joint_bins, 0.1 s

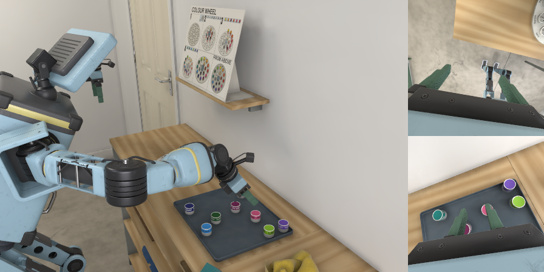R joints 129 63 -108 91 -111 52 45, 654 -442 75, 58 -8 -81, -13 -99 0, 42. L joints 155 74 -89 124 -61 112 -124, 348 346 264, 0 0 -100, 0 -100 0, 110. Torso joints 364. Base. Camera 100 -1290 717, 39 83 -39, 90 -44 -4

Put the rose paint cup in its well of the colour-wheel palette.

125 128 128 124 128 125 125 97 128 128 128 128 128 128 128 255 128 128 128 128
